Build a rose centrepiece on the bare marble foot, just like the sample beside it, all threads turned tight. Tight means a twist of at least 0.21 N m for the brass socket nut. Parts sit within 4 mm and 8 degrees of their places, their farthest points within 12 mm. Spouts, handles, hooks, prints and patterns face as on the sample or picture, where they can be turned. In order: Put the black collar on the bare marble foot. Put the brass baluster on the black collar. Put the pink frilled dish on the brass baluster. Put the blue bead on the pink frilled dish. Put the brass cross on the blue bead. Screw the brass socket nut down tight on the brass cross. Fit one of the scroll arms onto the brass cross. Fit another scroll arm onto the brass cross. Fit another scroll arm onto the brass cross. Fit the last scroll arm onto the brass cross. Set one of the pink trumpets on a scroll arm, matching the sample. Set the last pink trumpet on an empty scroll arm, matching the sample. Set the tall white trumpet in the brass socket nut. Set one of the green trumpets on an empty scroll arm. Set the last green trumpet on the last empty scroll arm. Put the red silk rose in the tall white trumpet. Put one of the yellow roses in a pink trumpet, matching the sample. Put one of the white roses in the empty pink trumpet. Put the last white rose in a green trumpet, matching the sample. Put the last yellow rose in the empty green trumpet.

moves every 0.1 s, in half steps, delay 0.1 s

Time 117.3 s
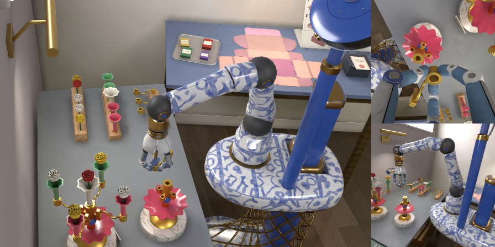C542 R505792512501600502416500554018t500485646i515509646m484510646e578716544

R494502434499490498500
R496510446497490500500
R495520457498492501500
R497530463498494501500
R498540473500494500500t500516492i479490488
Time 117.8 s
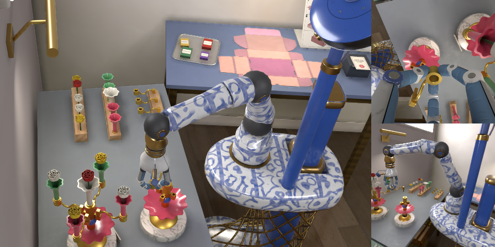C542 R504797498501600502411500546018t500485646i515509646m484510646e574722535

R499546483500494500500
R499556490t500511495i485493493m518490490e497516479
R499562496498498501500t500512494i483492491m520489488e499516480
R500552500t500514493i481491490m522488487e497510487
R501536502500498500500t500516491i478489487m524487484
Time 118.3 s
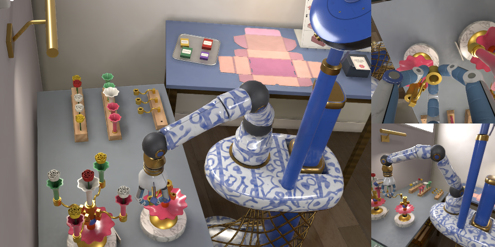C542 R504812495501600502410500543018t500484646i515509646m484509646e572726530

R501518502
Rt500514493i481491489m521489487
Rt500510495i485493492m517491490
hold
hold
R499504498497500503500
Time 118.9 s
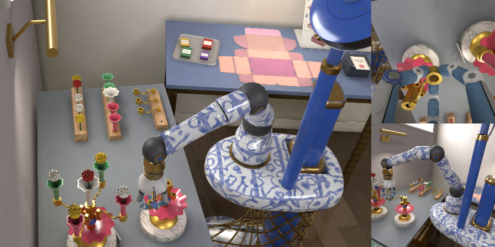C542 R504814495501600502410500543019t500484646i515509646m484510646e572726529

R499508498495500504500
R500506500
R500504500
R502504499
R502504499
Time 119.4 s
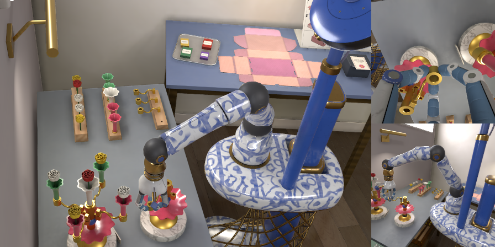C542 R504816495499600500410499543019t500484646i515509646m484510646e573726529

R500504500
R498502501
R498502501
R501502502
R501504502
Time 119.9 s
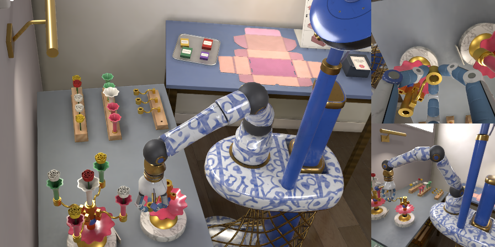C542 R504817495500600500410499543019t500484646i515509646m484510646e572726529

hold
R500504500
R500504500
hold
hold
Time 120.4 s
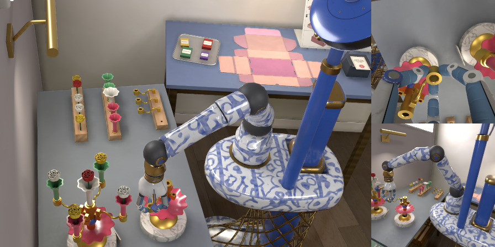C542 R504818495500600500410499543019t500484646i515509646m484510646e572727529

hold
R500506500
R500514500497500500500
R500514500
R501510502
R500506500
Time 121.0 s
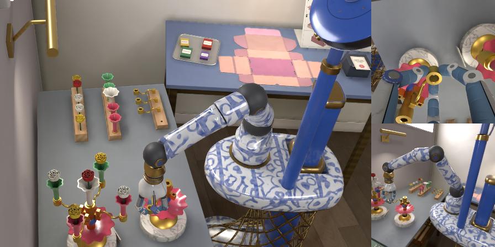C542 R504821495500600499410500543019t500484646i515509646m484510646e572727529

R500502500
hold
hold
R500500500t500505498i492496496m510495495
Rt500500499i499500500m501500500
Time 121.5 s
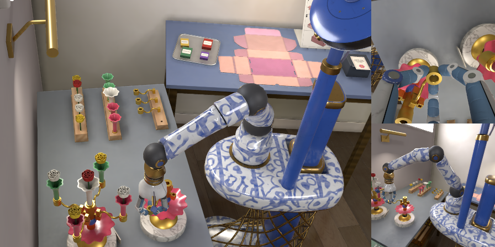C542 R504821495500600499410500543019t500484646i516509646m484510646e572727529

Rt500499500i501500500m499500500
Rt500499500i501501500m499501500
Rt500498500i502501500m499501500
Rt500497500i502501500m498501500
Rt500491500i507504500m493504499
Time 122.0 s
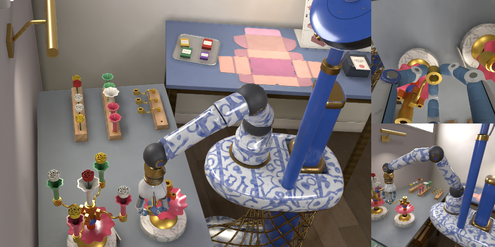C542 R504821495500600499410500543025t500481646i518510646m482511647e572727529

Rm494503500
hold
Rt500497500
hold
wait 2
R500484500
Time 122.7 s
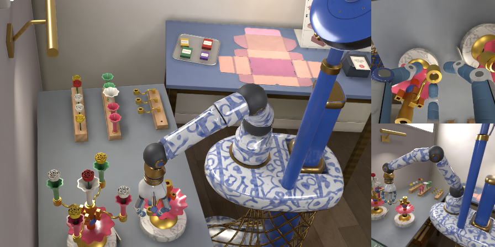C542 R504821495500600499410500543040t500472646i524514646m476514647e572727529

R500472503
R498470507
R496476514
R493486532
R487494553500502500500
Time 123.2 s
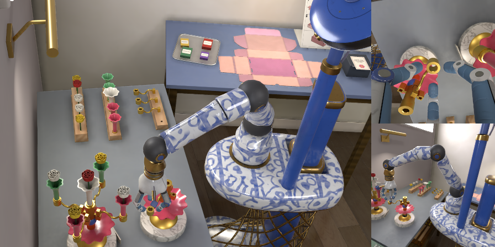C542 R503815497500600499410500543040t500472646i524514646m476514647e572724532

R480502578500506500500
R475508595500510500500
R473508601500514500500e490488525
R476510602502516499500
R475514600502518499500
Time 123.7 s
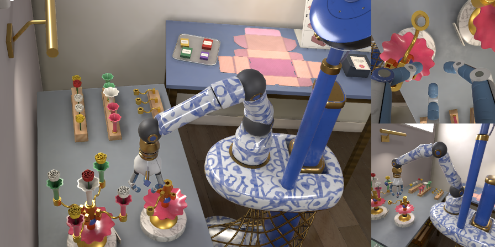C542 R497816520500600499414500551040t500472646i524514646m476514647e569721540

R473514601502518499500
R475514600501516502500
R478514600501516502500
R479514602502518499500
R479514602502518499500
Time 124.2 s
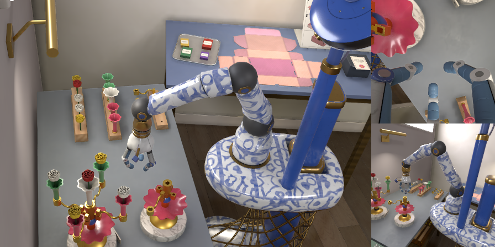C542 R490820548500600499423501564040t500472646i524514646m476514647e562720547

R483514601500516500500
R486514604501516502500e469510519
R488514603503518500500
R489514601502518499500
R490514603500516500500
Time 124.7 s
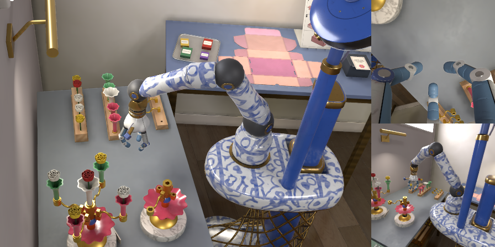C542 R486825579500600499436501577040t500472646i524514646m476514647e552723553

R493514606501516502500
R496514603501518502500
R498514602500518500500
R499514603502516499500
R502516604503516500500e462526538
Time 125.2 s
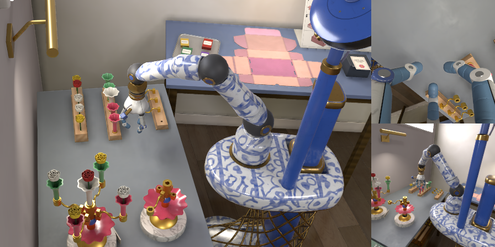C542 R484829608501600499449501586040t500472646i524514646m476514647e541728565

R505516601501518502500e464526541
R506516603501518502500
R505518604501516502500
R505522601500516500500
R505526598502518499500
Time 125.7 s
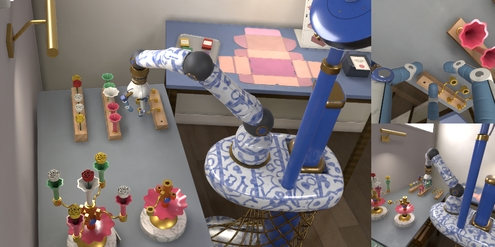C542 R485834633500600499463501593040t500472646i524514646m476514647e531736579

R505530593503516500500
R505536580501512502500
R504540570501508502500
R503542553501506502500e481540537
R501544536
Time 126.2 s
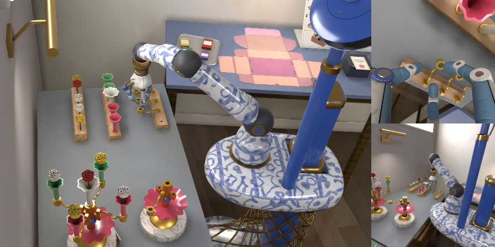C542 R486843656501600499474501597040t500472646i524514646m476514647e525748594

R500538518501502502500
R501530507
R501518502
hold
R500500500
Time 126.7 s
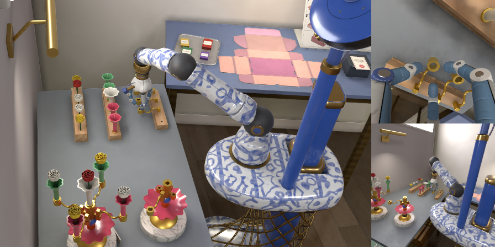C542 R486851660500600500475500597040t500472646i524514646m476514647e523752597

hold
R500500500
R500508500
R500518500
R501528502
R501534502
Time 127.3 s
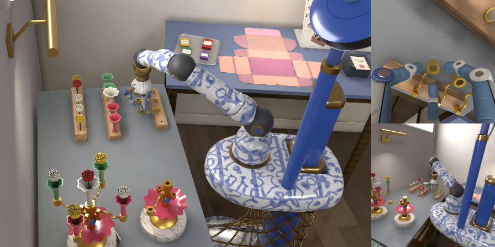C542 R487855660500600500475500597040t500472646i524514646m476514647e522754597

R500530500
R500522500
R500512500
R500504500
hold
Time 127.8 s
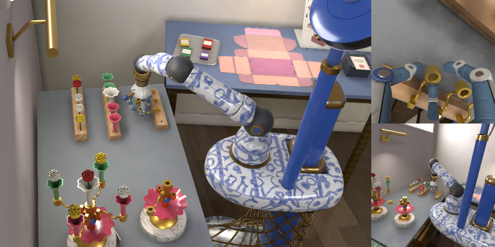C542 R487860660500600500475500597040t500472646i524514646m476514647e521756598

Rt500502500i498499500m503498500
Rt500504500i496498500m504497500
Rm505497500
Rt500504500i496498500m505497500
Rt500504500i496498500m505497500
Rt500504500i496498500m505497500
Rt500504501i496497500m505497500
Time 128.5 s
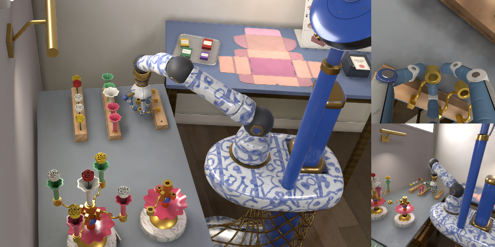C542 R487860660500600500475500597027t500478646i519511646m482510647e521756598

Rt500504500i496497500m501500499
Rt500504500i496497500m500500499
Rt500503498i496498498m506497497
Rt500509496i488493494m515491493
Rt500512494i484490490m520488490
Ri484491491
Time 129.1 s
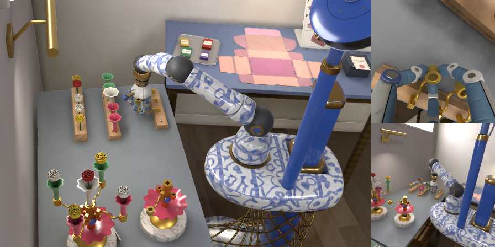C542 R487860660500600500475500597019t500482646i515508646m485508647e521756598

R503494500500500497500t500512494m517491490
R503492500500500494500i484493491
R503494500
Rm517491491
hold
hold
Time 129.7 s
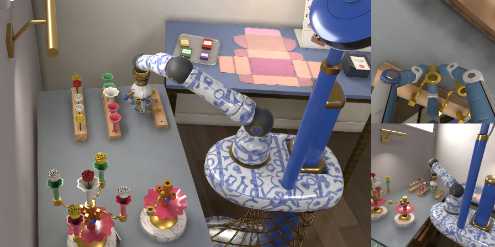C542 R487859660502600500475500597019t500482646i515508646m485508647e521757598

hold
hold
hold
R502500499
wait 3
R501486502
R501472502
R502460499i485493492m518490490
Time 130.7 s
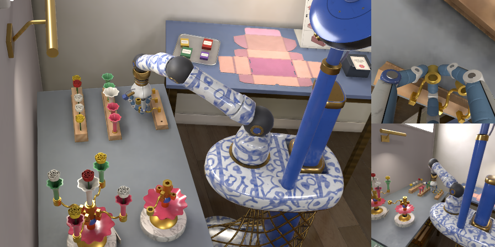C542 R487857660502600500475500597019t500482646i515509646m485508647e522755598

R503454495
R510454481500498500500t500512495i484493492m519489489
R519454463500494500500t500514494i482491490m522488487
R527452445500486497500t500516492i480490488m524487485e524446448
R537450432500478497500i479489488m525487484e533438440
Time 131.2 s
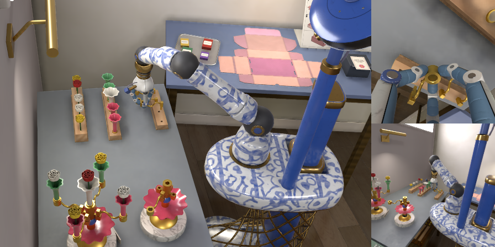C542 R491844652502600501470500595019t500483646i515509645m484508647e527743590

R540452421499470498500e546432440
R543454418499462498500t500516492i479489487
R545458414499456498500
R545460414499456498500
R544460413499456498500
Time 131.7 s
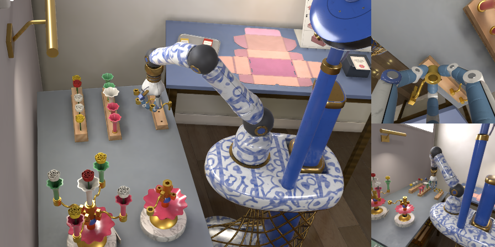C542 R502833632502600501442500581018t500483646i515509645m485508647e544724575

R544462413499456498500
R544462413500456497500
R543462411500456497500
R541462410499456498500
R537462411499458498500
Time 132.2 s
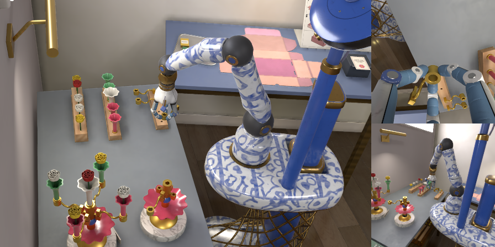C542 R515822606501600502412500547018t500483646i515509645m485508647e572711572

R536462409499458498500
R534462408499456498500
R533460409499456498500m526488484
R531460407499456498500
R530462406499456498500e539504543
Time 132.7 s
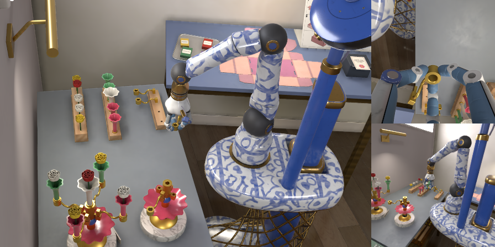C542 R524813583500600502401500512018t500483646i515509645m485508647e595708586

R526462404499456498500e523506533
R523462404499456498500e511504519
R523462404499458498500e501502507
R522462402499456498500
R519462402499456498500
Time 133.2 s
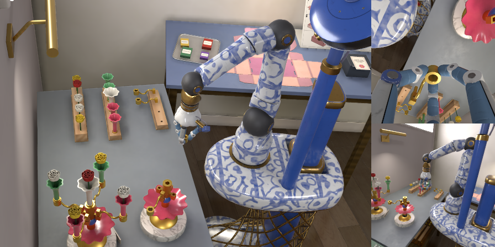C542 R532802555500600502406501467018t500483646i515509645m485508647e598708591

R518462401499456498500
R518466401499456498500i479490488
R518470404500458500500
R516476408498460501500
R514486415497464500500
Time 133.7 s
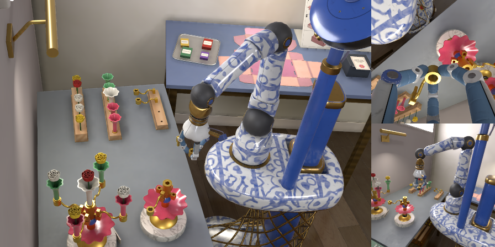C542 R537794532499600503424501435018t500483646i515509645m485508647e593707583

R513494423499468498500
R510502431499472498500
R509512440497474500500
R509522453498478501500
R507530462498482501500
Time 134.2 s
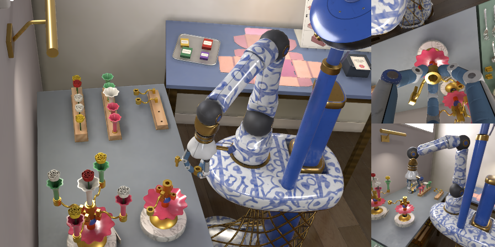C542 R540794513499600502445501417018t500483646i515509646m485509647e590708571

R505538472500484500500t499513494i481493491m523489486
R504546480500488500500t499515493i479491489m525488484
R502554490497490500500t499516492i478491488m526487483
R500560497497492500500t499516492i478490487
R500552500500496500500t499515492
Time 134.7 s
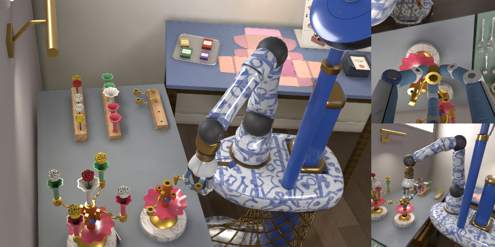C542 R541807507499600501456500410018t500483646i515509646m485509647e587709563

R500536500
R500518500
R500504503t499513494i481492490m523489486
Rt499510496i484494492m519491489
Rm520490488
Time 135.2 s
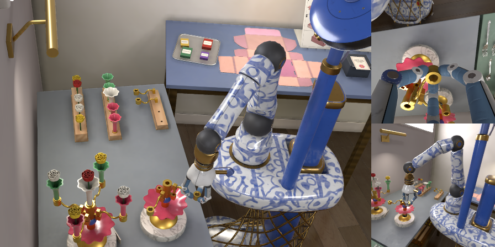C542 R541814507499600501457501410019t500483646i515509646m485509647e586709560

Rt499510495
Rt499510495
hold
R499498498
hold
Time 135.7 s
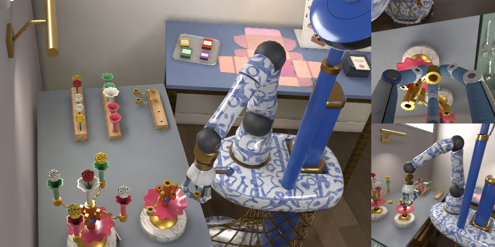C542 R541814507499600501457501410019t500483646i515509646m485509647e586710560

hold
hold
R501504502500498500500
R501510502500496500500
R501508502
R501506502
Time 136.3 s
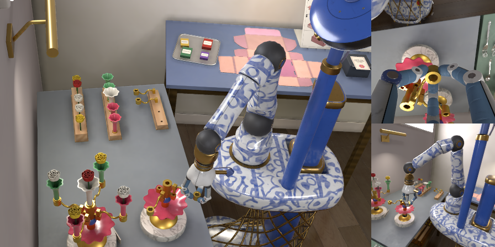C542 R541815507499600501458501409019t500483646i515509646m485509647e586710560

R501504502
R500504500
R500504500
R499502498
R500502500
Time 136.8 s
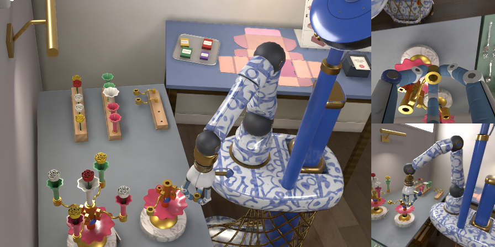C542 R541816507499600501458501409019t500483646i515509646m485509647e585710559

R501502502
R501502502
R500504500
R499504498
R498504501
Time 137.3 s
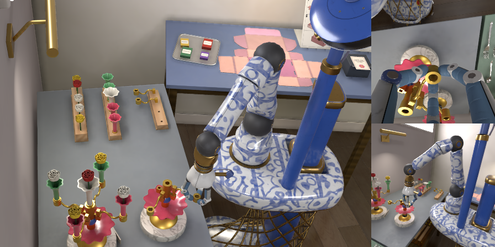C542 R541818507499600501458501409019t500483646i515509646m485509647e585710559

hold
hold
hold
R500506500
R500512500
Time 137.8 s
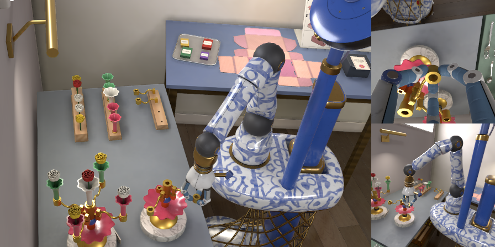C542 R541819507499600501458501409019t500483646i515509646m485509647e585710558

R502514499
R502512499499500498500
R500506500e503502492
Rt499510495i485494492m521491487
hold
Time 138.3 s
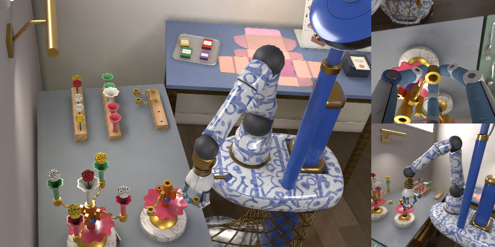C542 R541821507499600501458500409019t500483646i515509646m485509647e585711556

hold
Rt500505498i492497497m511495495
Rt500500501i499500500m500500501
Rt500499500i501500500m499500500
Rt500498500i501501500m499500500
Rt500498499i501501499m499501499
Rt500497499i502501499m498501499
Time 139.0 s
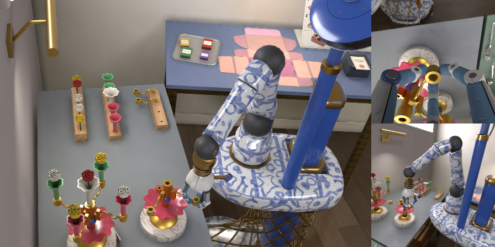C542 R541821507499600501458500409023t500480646i517510646m483510648e585711556

Rt500492500i507504500m492505499
hold
Rm494503500
Rm498501500
hold
